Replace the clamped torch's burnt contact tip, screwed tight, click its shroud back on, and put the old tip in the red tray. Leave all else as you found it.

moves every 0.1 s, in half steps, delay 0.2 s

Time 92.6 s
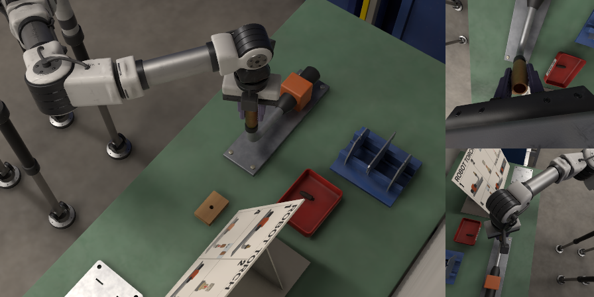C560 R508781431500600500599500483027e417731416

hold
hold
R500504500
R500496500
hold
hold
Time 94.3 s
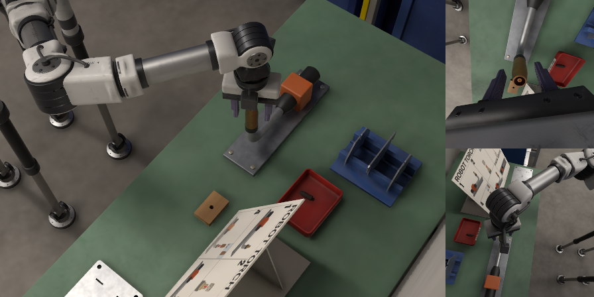C560 R508778431500600500599500483055e417730416

R483412508
R465420517500500500516
R447434530
R441450532501500502525
R446462528
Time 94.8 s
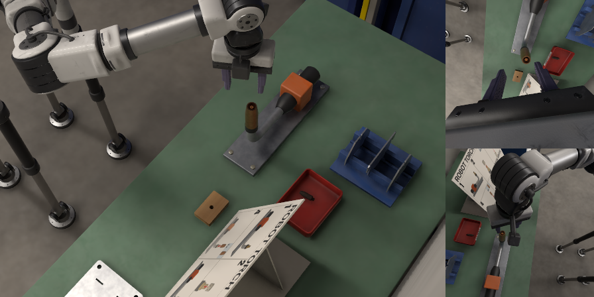C560 R502755434501600500599499484055e415719420

R463476521
R483490511
hold
hold
hold
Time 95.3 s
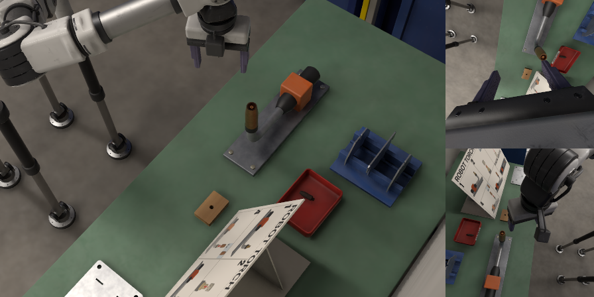C560 R492748440500600500599500484080e406713420

hold
hold
hold
hold
hold
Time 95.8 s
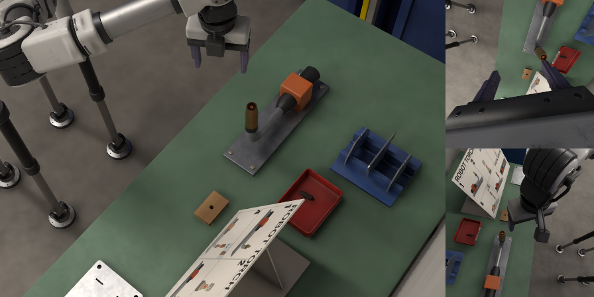C560 R492748440500600500599500484080e406713420

hold
hold
hold
hold
hold
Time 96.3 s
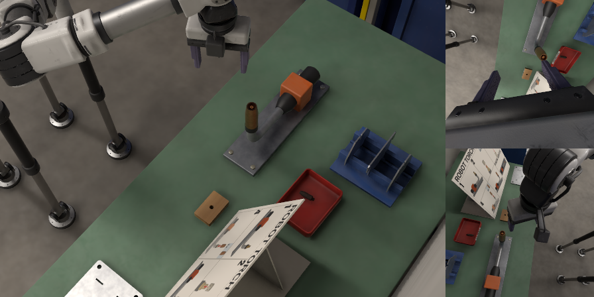C560 R492748440500600500599500484080e406713420

done
